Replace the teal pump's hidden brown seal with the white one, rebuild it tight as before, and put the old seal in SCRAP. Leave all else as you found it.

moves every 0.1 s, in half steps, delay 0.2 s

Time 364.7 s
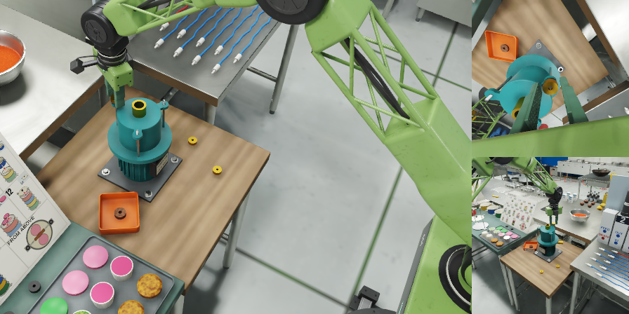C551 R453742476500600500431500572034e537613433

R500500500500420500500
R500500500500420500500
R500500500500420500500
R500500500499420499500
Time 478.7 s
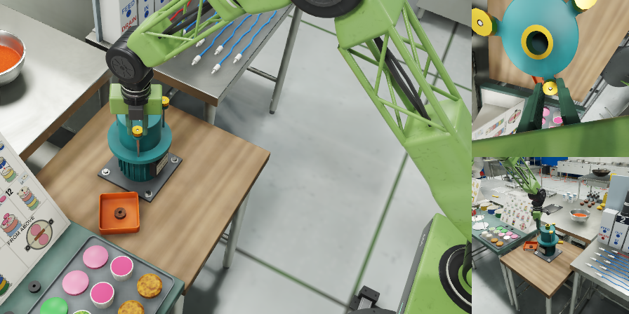C551 R469742451500600500600500496023e545598420

R500498500500580500500
R500498500501580499500
R500498500501578499500
R500498500500578500500
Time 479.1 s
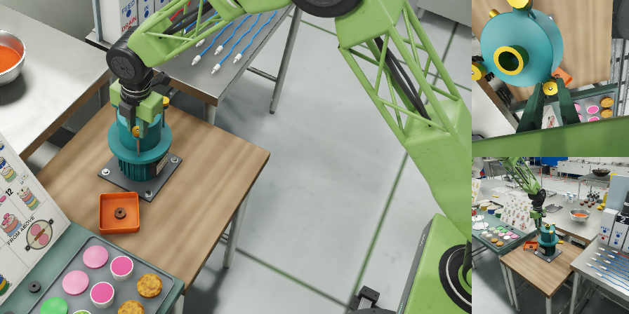C551 R469742451500600500580500440023e545598419

R500498500500580500500
R500498500500580500500
R500498500500578500500
R500498500500578500500
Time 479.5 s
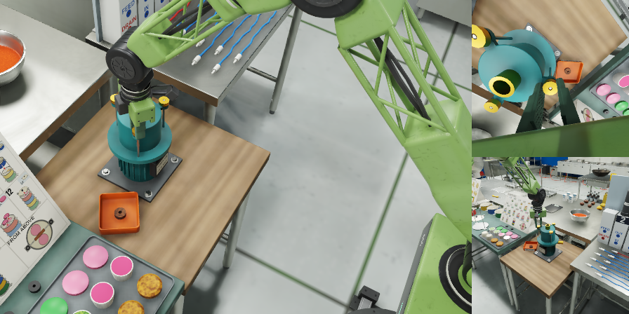C551 R469742451500600500531500405023e545598419

R500498500500578500500
R500498500500580500500
R500498500500580500500
R500498500500578500500
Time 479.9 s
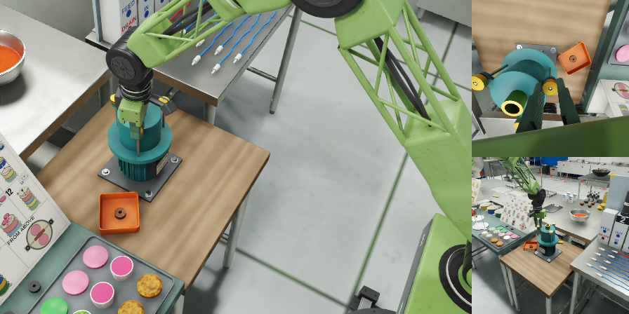C551 R469743451500600500472500404023e545598419

R500498500500578500500
R500498500500578500500
R500498500500580500500
R500498500500580500500
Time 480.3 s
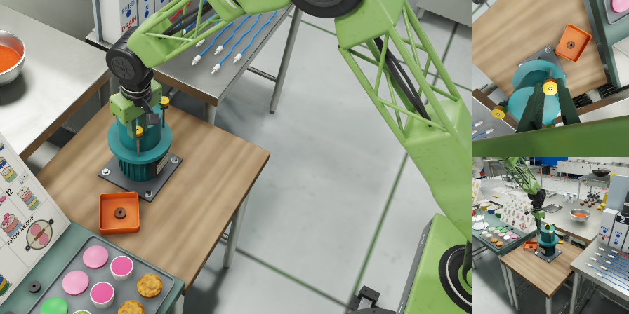C551 R469743451500600500423500437023e545598419

R501498501500578500500
R501498501500578500500
R500498500500580500500
R500498500500580500500
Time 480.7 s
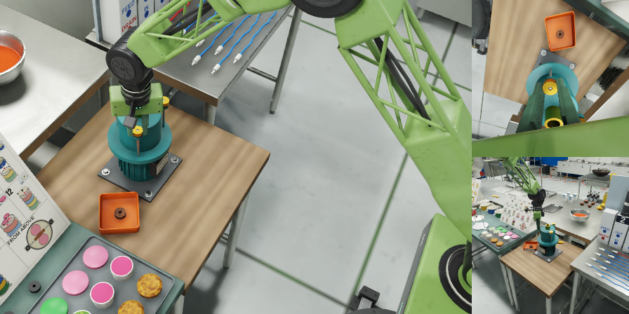C551 R469743451500600500400500492023e545598419

R501498501500578500500
R501498501500578500500
R501498501500578500500
R500498500500578500500
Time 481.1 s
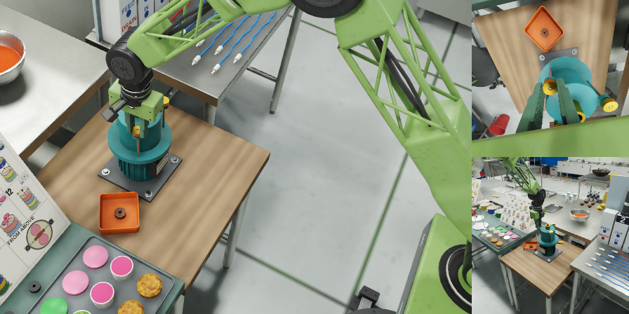C551 R469743451500600500413500550023e545598419

R501498501500580500500
R501498501500580500500
R501498501500578500500
R501498501500574500500
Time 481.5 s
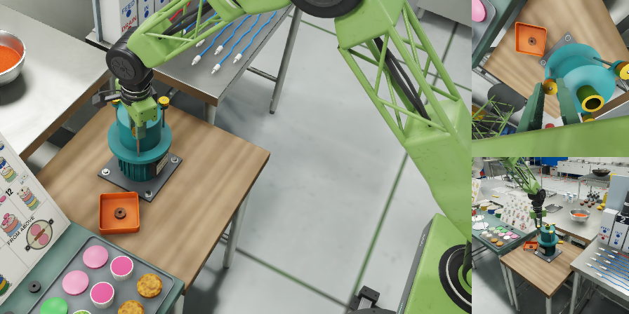C551 R469743451500600500457500590023e545598419

R501498501500548500500
R501498501500518500500
hold
hold
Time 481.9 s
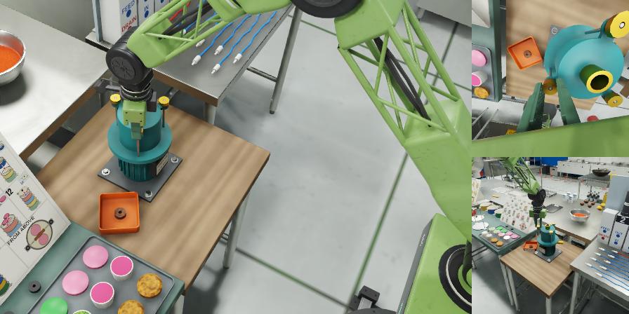C551 R469743451500600500500500600023e545598419

R501498501500500500511
hold
R500498500
hold
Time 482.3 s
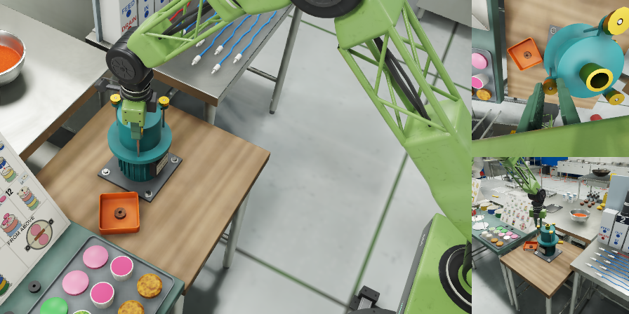C551 R469742451500600500501500600032e545598420

R500500500500492500500
R500502500500478500500
R500502500500460500500
R500502500500440500500
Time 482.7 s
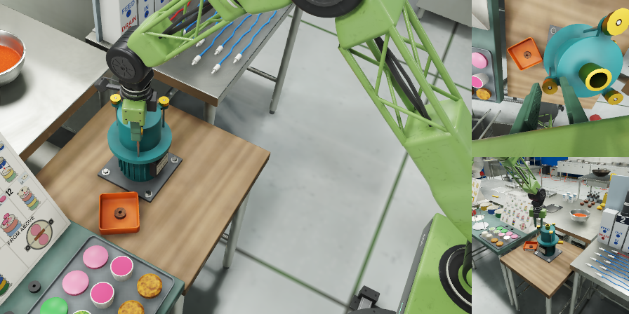C551 R469742451500600500496500600034e545598419

R500500500500426500500
R500500500500420500500
R500500500500420500500
R500500500500420500500
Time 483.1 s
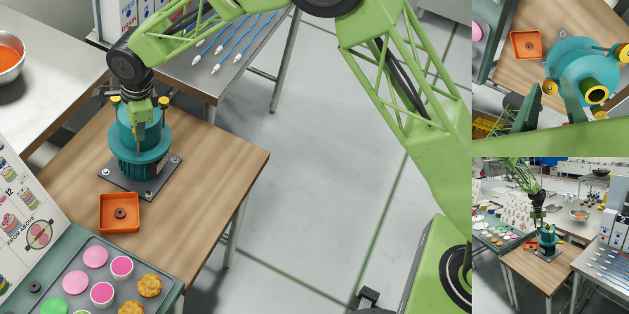C551 R469743451500600500450500587034e545598419

R500500500500420500500
R500500500500420500500
R500500500500420500500
R500500500500420500500
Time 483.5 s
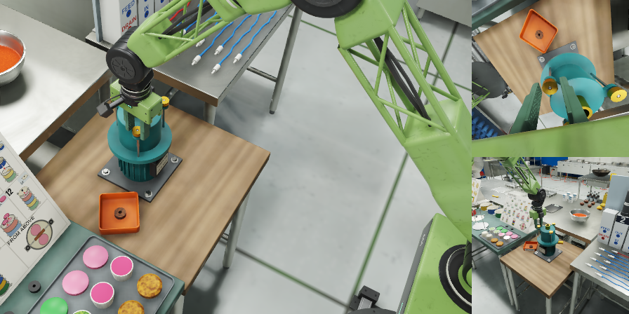C551 R469743451500600500409500542034e545598419

R500500500500420500500
R500500500500422500500
R500500500500422500500
R500500500500420500500
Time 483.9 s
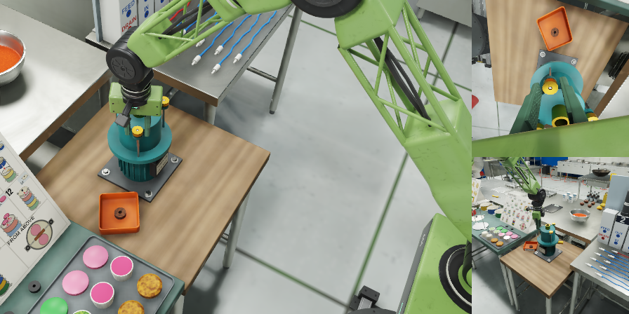C551 R469743451500600500402500482034e545598420

R500500500500420500500
R500500500500420500500
R500500500500420500500
R500500500500420500500
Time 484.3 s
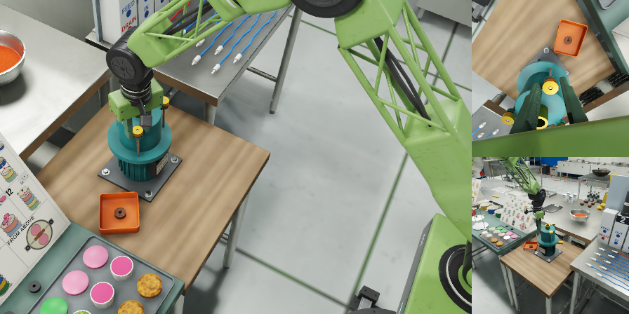C551 R469743451500600500429500429034e545598420

R500500500500420500500
R500500500500422500500
R500500500500422500500
R500500500500420500500
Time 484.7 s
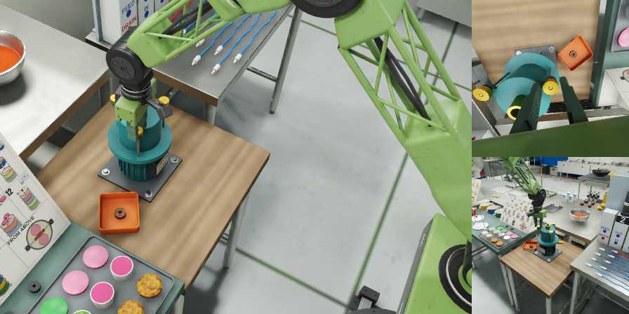C551 R469743451500600500483500401034e545598420

R500500500500420500500
R500500500500420500500
R500500500500420500500
R500500500500420500500
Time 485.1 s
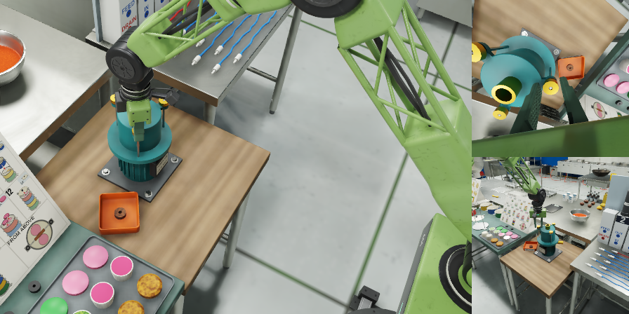C551 R469743451500600500542500409034e545598420

R500500500500420500500
R500500500500420500500
R500500500500422500500
R500500500500422500500
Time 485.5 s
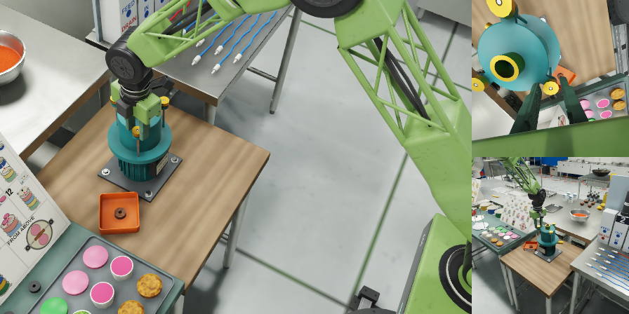C551 R469743451500600500587500450034e545598420

R500500500500420500500
R500500500500420500500
R500500500500420500500
R500500500499420501500
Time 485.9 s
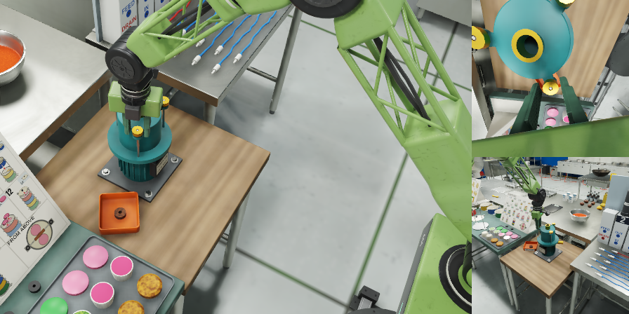C551 R469743451500600500600500509034e545598419

R500500500499420501500
R500500500500434500500
R500500500500464500500
hold
